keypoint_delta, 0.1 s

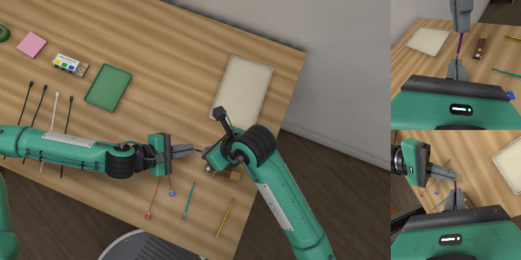R 30 796 157, -44 89 11, 69 25 68, 5. L -24 854 177, 80 54 27, 2 42 -91, 4. Camera 927, 0 96 26, 100 0 0

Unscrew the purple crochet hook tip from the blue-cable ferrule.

R490499484527509527509494529 L500500500501499503501503495
